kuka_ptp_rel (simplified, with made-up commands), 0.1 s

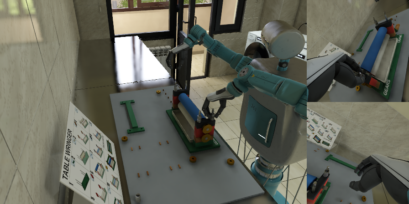R joints 131 89 -84 124 86 -80 52, 449 -371 253, 18 21 -96, 97 -21 14, 29, tips 15 25 125, 21 68 125, 4 69 125. L joints 135 31 -99 129 80 -66 76, 415 26 179, 4 -1 -100, -87 50 -4, 13, tips 15 -33 124, 21 -61 125, 4 -61 125. Torso joints 240. Base. Camera 851 747 713, -20 -84 -50, -97 25 -2

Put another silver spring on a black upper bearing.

R: GRIP(28.4)
L: GRIP(17.4)
L: SET_thumb({thumb_x -0.2, thumb_y 1.4, thumb_z 0.0})
L: SET_index({index_x 0.0, index_y -1.5, index_z -0.1})
